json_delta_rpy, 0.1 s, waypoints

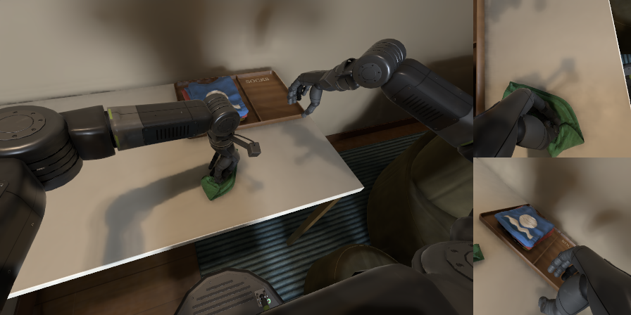R 503 -319 954, 8 9 -99, 97 21 10, 43, tips 15 18 124, 21 76 125, 4 76 125, -13 76 122, -28 79 109. L 410 -51 812, -29 49 -82, -41 71 57, 0, tips 15 -44 122, 21 -52 125, 4 -54 125, -13 -50 122, -28 -51 109. Base. Head -17 49. Camera 109 14 1326, 56 -22 -80, -30 -95 5

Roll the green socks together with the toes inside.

{"right": {"position": {"x": 0.5, "y": 0.2, "z": 0.6}, "rotation": {"roll": -0.1, "pitch": 0.1, "yaw": -0.7}, "grip": 0.44, "thumb": {"thumb_x": 0.1, "thumb_y": -0.1, "thumb_z": 0.0}, "index": {"index_x": -0.1, "index_y": -0.5, "index_z": 0.0}, "middle": {"middle_x": 0.0, "middle_y": -0.4, "middle_z": -0.1}, "ring": {"ring_x": 0.0, "ring_y": -0.5, "ring_z": 0.0}, "little": {"little_x": 0.0, "little_y": -0.5, "little_z": 0.0}}, "left": {"position": {"x": 2.3, "y": -2.3, "z": -3.0}, "rotation": {"roll": 0.5, "pitch": 0.3, "yaw": 0.4}, "thumb": {"thumb_x": 1.2, "thumb_y": -10.6, "thumb_z": -4.3}, "index": {"index_x": -1.3, "index_y": 6.7, "index_z": -2.6}, "middle": {"middle_x": 0.2, "middle_y": 3.5, "middle_z": -1.6}, "ring": {"ring_x": 0.0, "ring_y": 0.1, "ring_z": 0.0}, "little": {"little_x": 0.1, "little_y": -0.8, "little_z": 0.0}}, "base": {"forward": -0.2, "left": -0.1, "turn_left": 0.0}, "head": {"pan": 0.5, "tilt": -0.2}}
